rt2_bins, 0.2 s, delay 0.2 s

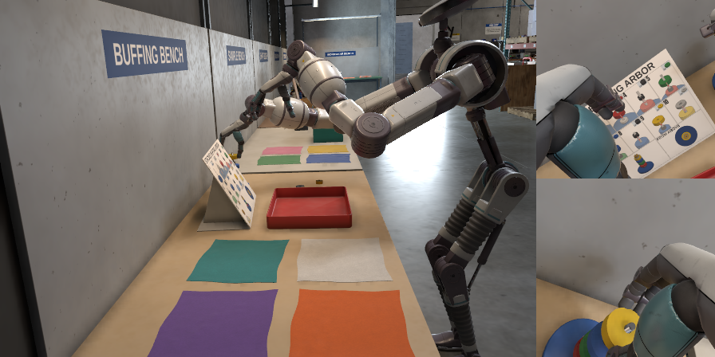R 1008 -154 166, 2 -3 -100, 97 -23 3, 46, tips 22 23 153, 30 89 154, 6 90 155. L 776 151 376, 0 0 -100, -100 0 0, 119, tips 22 14 152, 30 -130 154, 6 -130 154. Base. Camera 614 2005 586, 10 -96 -24, -99 -9 -5

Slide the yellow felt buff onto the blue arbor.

0 128 128 128 128 128 146 187 128 128 128 128 128 128 128 128 128 128 128 128 128 128 128 0 128 128 128 128 128 128 128 128 128 128 128 128
